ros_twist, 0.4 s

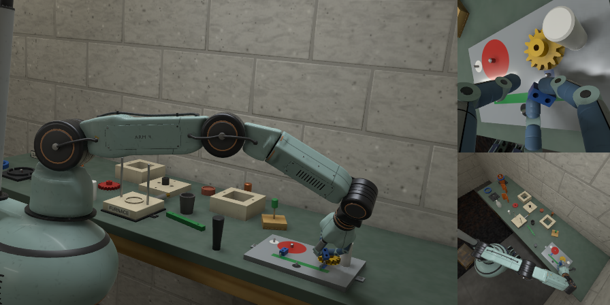R 399 -528 73, 47 40 -78, -59 -52 -62, 22, tips 0 -26 147, 13 7 147, -14 8 147. Base. Camera -798 -892 606, 84 49 -23, 51 -86 7

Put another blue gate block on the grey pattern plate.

twist: {linear: {x: 0.000, y: 0.001, z: 0.015}, angular: {x: 0.00, y: 0.00, z: 0.00}}
gripper: {position: 0.007}
thumb: {thumb_x: 0.000, thumb_y: 0.000, thumb_z: 0.000}
index: {index_x: 0.000, index_y: 0.000, index_z: 0.000}
middle: {middle_x: 0.000, middle_y: 0.000, middle_z: 0.000}
cmd_vel: {linear: {x: 0.000, y: 0.000}, angular: {z: 0.000}}
